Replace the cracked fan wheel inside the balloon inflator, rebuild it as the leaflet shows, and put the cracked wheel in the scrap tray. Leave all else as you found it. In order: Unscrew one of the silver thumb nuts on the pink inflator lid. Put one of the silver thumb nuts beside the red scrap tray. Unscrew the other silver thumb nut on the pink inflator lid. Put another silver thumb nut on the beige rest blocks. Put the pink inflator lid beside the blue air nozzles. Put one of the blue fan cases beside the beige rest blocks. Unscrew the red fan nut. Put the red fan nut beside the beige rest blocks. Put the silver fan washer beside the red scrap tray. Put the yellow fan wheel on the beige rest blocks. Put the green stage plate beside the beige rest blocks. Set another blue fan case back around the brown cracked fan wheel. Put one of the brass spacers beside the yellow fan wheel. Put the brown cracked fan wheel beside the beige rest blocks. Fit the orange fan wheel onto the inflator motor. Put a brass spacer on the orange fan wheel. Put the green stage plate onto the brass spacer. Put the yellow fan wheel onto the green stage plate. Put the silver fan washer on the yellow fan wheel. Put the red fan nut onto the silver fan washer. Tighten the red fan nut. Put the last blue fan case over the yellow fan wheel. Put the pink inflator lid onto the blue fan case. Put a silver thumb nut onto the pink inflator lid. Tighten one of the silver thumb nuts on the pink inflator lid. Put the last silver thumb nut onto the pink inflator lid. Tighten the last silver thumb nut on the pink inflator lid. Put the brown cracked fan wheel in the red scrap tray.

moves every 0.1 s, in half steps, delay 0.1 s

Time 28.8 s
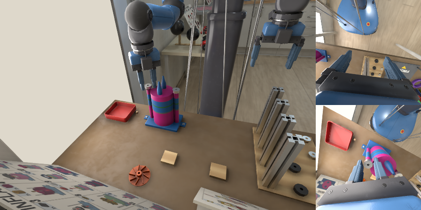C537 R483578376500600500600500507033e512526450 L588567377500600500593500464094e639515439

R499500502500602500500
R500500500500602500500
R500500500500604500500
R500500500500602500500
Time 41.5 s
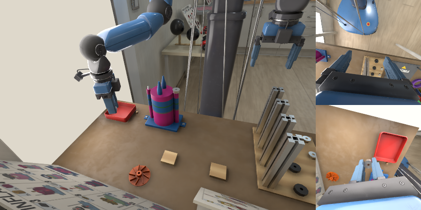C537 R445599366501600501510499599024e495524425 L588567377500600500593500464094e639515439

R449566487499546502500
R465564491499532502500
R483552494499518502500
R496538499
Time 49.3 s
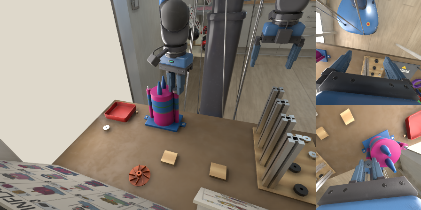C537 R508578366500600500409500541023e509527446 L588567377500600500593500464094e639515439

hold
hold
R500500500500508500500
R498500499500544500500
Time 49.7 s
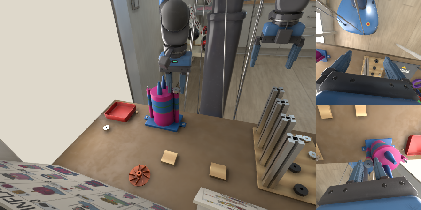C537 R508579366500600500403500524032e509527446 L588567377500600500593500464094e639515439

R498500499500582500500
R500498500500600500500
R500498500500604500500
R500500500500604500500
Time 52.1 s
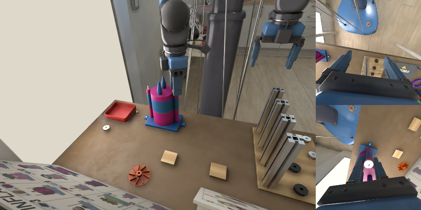C537 R507579366500600500493500400032e509527446 L588567377500600500593500464094e639515439

R500500500500602500500
R500500500500604500500
R500498500500596500500
R500498500500558500500
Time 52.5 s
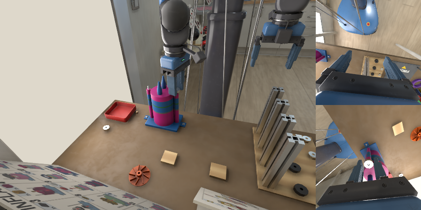C537 R508579366500600500420500440032e509527446 L588567377500600500593500464094e639515439

R500500500500520500500
hold
R500500500500500500488
hold
hold
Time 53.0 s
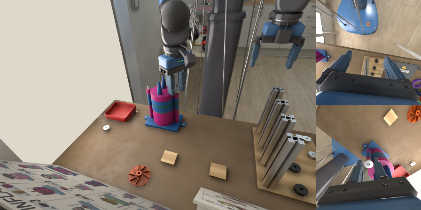C537 R508579366500600500415500448032e509527446 L588567377500600500593500464094e639515439

hold
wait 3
R499500502500500500496
hold
hold
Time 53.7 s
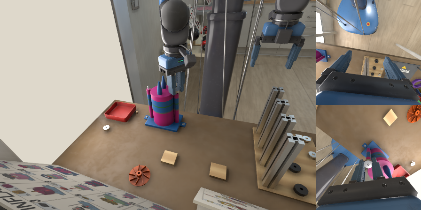C537 R507579366500600500415500448024e509527446 L588567377500600500593500464094e639515439

R501500503500456500500
R501498503500412500500
R501498503500398500500
R501498503500396500500
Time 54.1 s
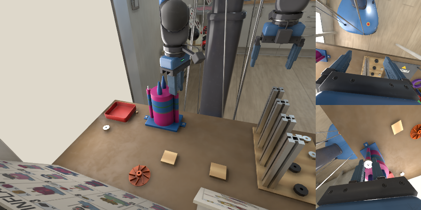C537 R507579366500600500452500413024e509527446 L588567377500600500593500464094e639515439

R501498503500396500500
R501498503500396500500
R501500503500396500500
R501500503501396498500
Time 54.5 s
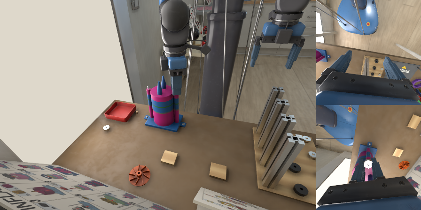C537 R507579366500600500527500404024e509527446 L588567377500600500593500464094e639515439

R501500503501396498500
R501498503500396500500
R501498503500396500500
R501498503500396500500
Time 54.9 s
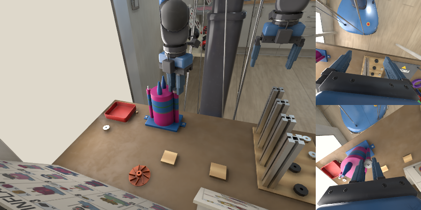C537 R507579366500600500587500451024e509527446 L588567377500600500593500464094e639515439

R501498503500396500500
R501500503500396500500
R501500503500396500500
R501498503500394500500
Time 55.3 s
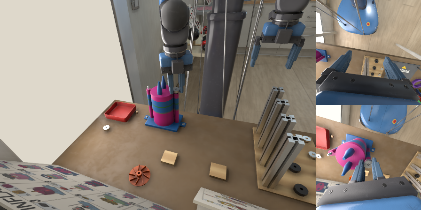C537 R508579366500600500596500527024e509527446 L588567377500600500593500464094e639515439

R499498502500394500500
R499498502500396500500
R499498502500396500500
R499500502500396500500
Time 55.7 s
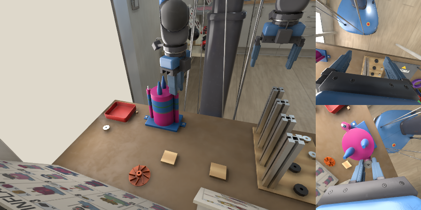C537 R508578366500600500548500588024e510527446 L588567377500600500593500464094e639515439

R499498502500396500500
R499498502500398500500
R499500502500398500500
R499500502500396500500
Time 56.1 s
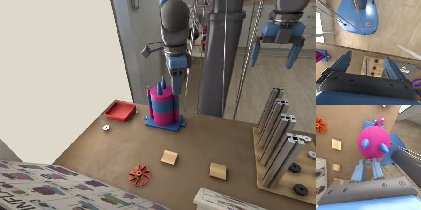C537 R508578366500600500472500596024e509527445 L588567377500600500593500464094e639515439

R499500502498396499500
R499500502498398499500
R499498502500398500500
R499498502500404500514
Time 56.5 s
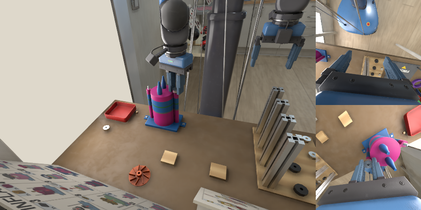C537 R508578366500600500412500548024e509527446 L588567377500600500593500464094e639515439

R499498502500440500509
hold
hold
R500500500500500500500
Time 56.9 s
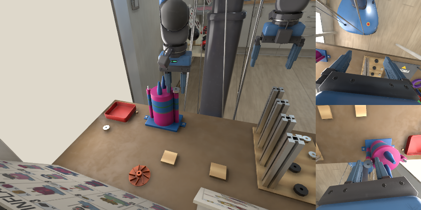C537 R507578366500600500403500524035e509527446 L588567377500600500593500464094e639515439

hold
R501500498500508500500
R501500498500544500500
R500500500500582500500
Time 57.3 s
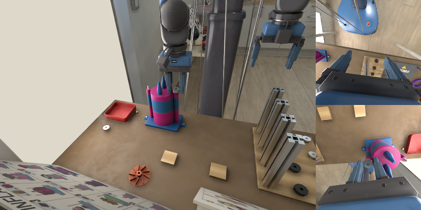C537 R508578366500600500411500545033e509527446 L588567377500600500593500464094e639515439

R500498500500600500500
R500498500500602500500
R500500500500602500500
R500500500500602500500
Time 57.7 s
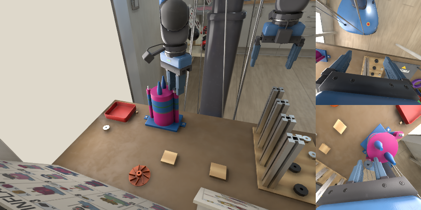C537 R508578366500600500459500591033e509527446 L588567377500600500593500464094e639515439

R500500500500604500500
R500500500500604500500
R500500500500602500500
R500500500500602500500
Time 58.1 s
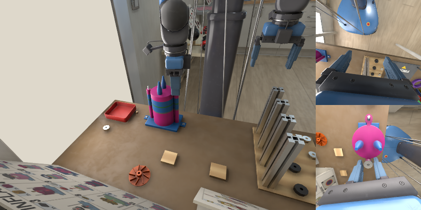C537 R507578366500600500535500594033e509527446 L588567377500600500593500464094e639515439

R500498500502604501500
R500498500502604501500
R500500500500602500500
R501500503500602500500
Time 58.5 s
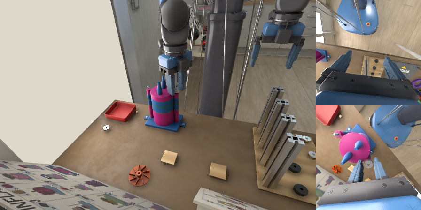C537 R507578366500600500591500541033e509527446 L588567377500600500593500464094e639515439

R501500503500602500500
R500500500500602500500
R500500500500604500500
R500498500500604500500
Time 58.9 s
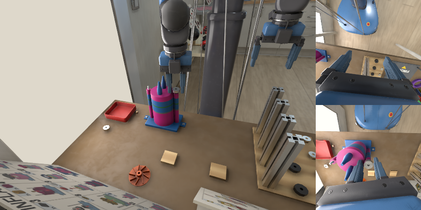C537 R508578366500600500594500465033e509527446 L588567377500600500593500464094e639515439

R500500500500602500500
R500500500500602500500
R500500500500604500500
R500498500500604500500
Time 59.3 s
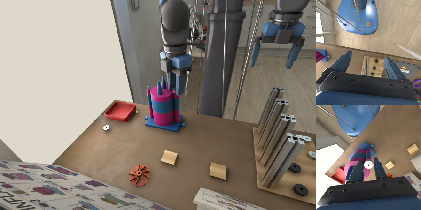C537 R508578366500600500541500409033e509527446 L588567377500600500593500464094e639515439

R500500500500602500500
R500500500500602500500
R500500500500602500500
R500498500500602500500
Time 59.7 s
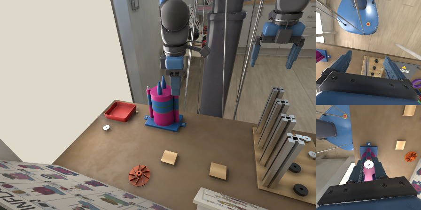C537 R508578366500600500465501407033e509527446 L588567377500600500593500464094e639515439

R500500500500602500500
R500500500500596500500
R500500500500560500500
R500500500500520500500
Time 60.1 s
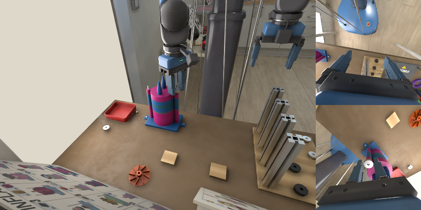C537 R508578366501600500415501447033e509527446 L588567377500600500593500464094e639515439

hold
R500498500500500500487
hold
hold
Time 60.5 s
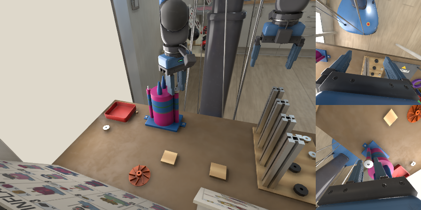C537 R507578366500600500415500448024e509527446 L588567377500600500593500464094e639515439

hold
hold
hold
R502500501500456500500
R502500501500412500500
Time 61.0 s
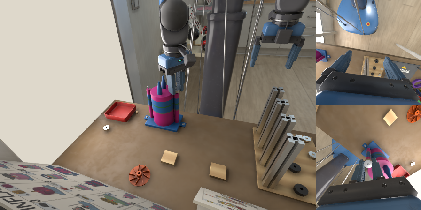C537 R507578366500600500422500437024e509527446 L588567377500600500593500464094e639515439

R502500501500398500500
R502500501500396500500
R501500503500396500500
R501500503500396500500
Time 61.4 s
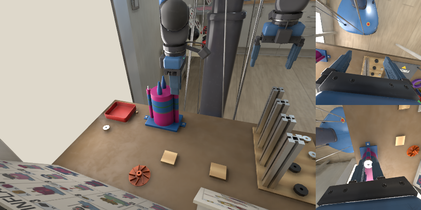C537 R507578366500600500489500401024e509527446 L588567377500600500593500464094e639515439

R501500503500396500500
R501500503500396500500
R501500503500398500500
R501500503500396500500
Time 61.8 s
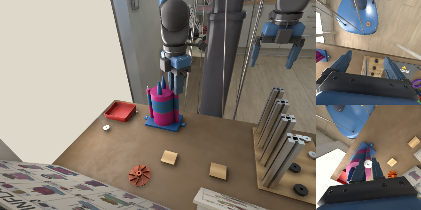C537 R507578366500600500569500428024e509527446 L588567377500600500593500464094e639515439

R501500503501396498500
R501500503501396498500
R501500503500396500500
R501500503500396500500
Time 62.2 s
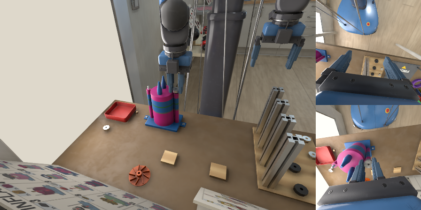C537 R508578366500600500599500489024e509527446 L588567377500600500593500464094e639515439

R501500503500396500500
R501500503500396500500
R501500503500398500500
R499500502500398500500
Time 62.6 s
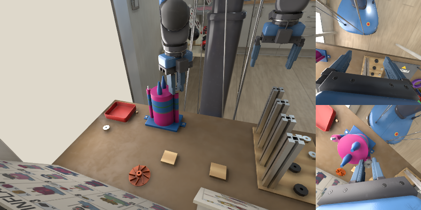C537 R508578366500600500578500562024e509527446 L588567377500600500593500464094e639515439

R499500502500396500500
R499500502500396500500
R499500502500396500500
R499500502500398500500
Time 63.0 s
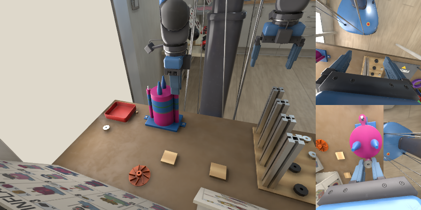C537 R508578366500600500511500599024e509527445 L588567377500600500593500464094e639515439

R499500502500398500500
R499500502500398500500
R499500502500396500500
R499500502500396500500
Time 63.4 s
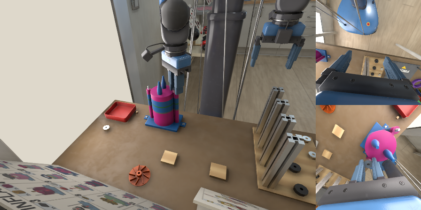C537 R508578366500600500437500578024e509527446 L588567377500600500593500464094e639515439

R499500502500398500500
R499500502500404500514
R499500502500440500509
hold
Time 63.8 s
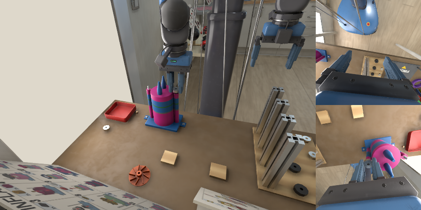C537 R508578366500600500403500524032e509527446 L588567377500600500593500464094e639515439

hold
R501498498500500500500
hold
R501500498500508500500
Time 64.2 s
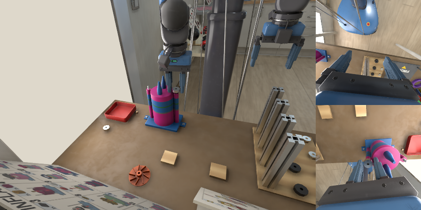C537 R508578366500600500403500523033e509527446 L588567377500600500593500464094e639515439

R500500500500544500500
R500500500500582500500
R499500502500600500500
R500500500500602500500
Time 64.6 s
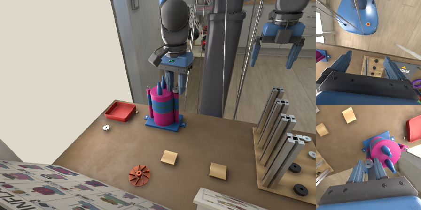C537 R508578366500600500427500569033e509527446 L588567377500600500593500464094e639515439

R500500500500602500500
R500500500500602500500
R500498500500604500500
R500498500500604500500
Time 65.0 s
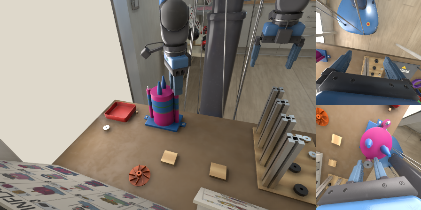C537 R508578366500600500497500600033e509527446 L588567377500600500593500464094e639515439

R500500500500602500500
R500500500500602500500
R500500500502604501500
R500500500502604501500
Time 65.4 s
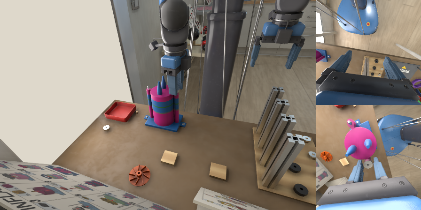C537 R508578366500600500569500573033e509527446 L588567377500600500593500464094e639515439

R500500500500602500500
R500500500500602500500
R500498500500602500500
R500498500500602500500
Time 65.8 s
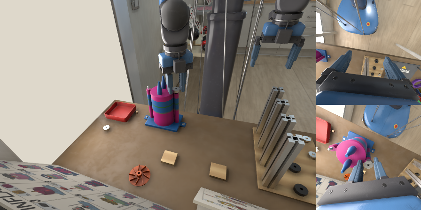C537 R507578366500600500600500503033e509527446 L588567377500600500593500464094e639515439

R500500500500604500500
R500500500500604500500
R500500500500602500500
R500500500500602500500
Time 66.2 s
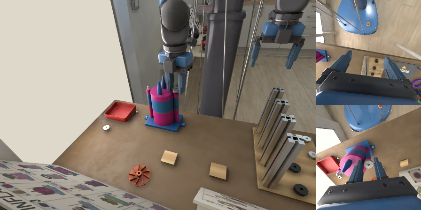C537 R507578366500600500573500431033e509527446 L588567377500600500593500464094e639515439

R500500500500602500500
R500500500500602500500
R500500500500604500500
R500498500500604500500
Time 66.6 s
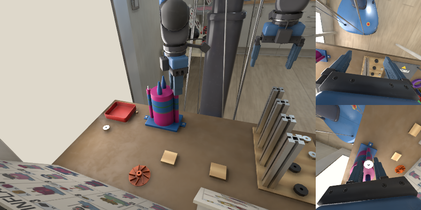C537 R507578366500600500503500400033e509527445 L588567377500600500593500464094e639515439

R500498500500602500500
R500500500500602500500
R500500500500602500500
R501500503500596500500
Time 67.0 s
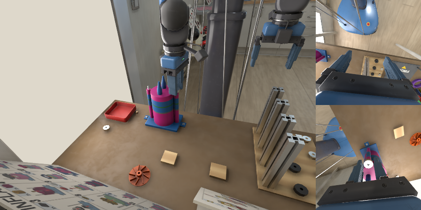C537 R507578366500600500432501427033e509527445 L588567377500600500593500464094e639515439

R501500503500560500500
R500500500500520500500
hold
R500498500500500500487
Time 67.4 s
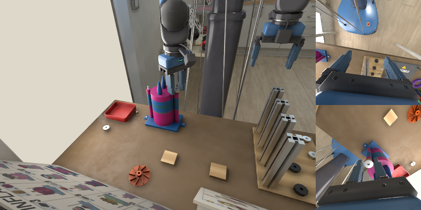C537 R508578366500600500415501448033e509527446 L588567377500600500593500464094e639515439

hold
R500500500
hold
hold
hold
